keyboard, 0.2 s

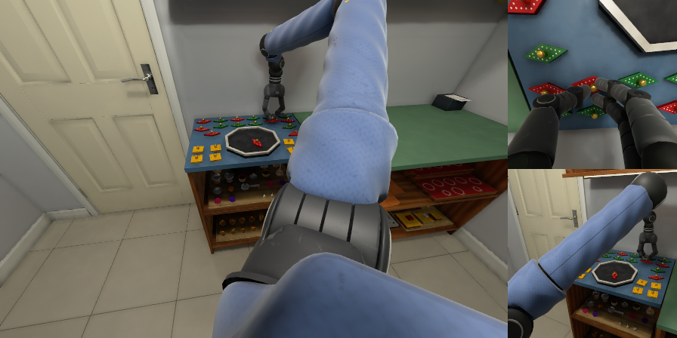R 105 441 1012, -1 100 0, -100 0 -3, 2, tips 0 -14 177, 15 13 179, -15 9 177. Base. Head -64 39. Camera 1270, 0 64 77, 100 0 0

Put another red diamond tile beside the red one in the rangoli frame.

> a6 r18 s21 e2 x2
